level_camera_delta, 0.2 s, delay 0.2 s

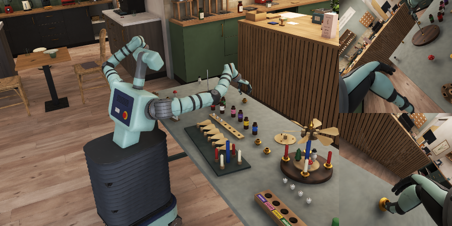R 416 859 1894, 0 100 0, 100 0 1, 29, tips 13 18 104, 18 60 105, 4 61 105. L -182 706 2222, 0 100 0, -98 0 -21, 81, tips 13 10 103, 18 -89 104, 3 -90 105. Base. Camera 928, -4 45 89, 100 10 0

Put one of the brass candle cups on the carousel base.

R502530489501500501492t500503499i500497499m500497500 L500500500 B500500500
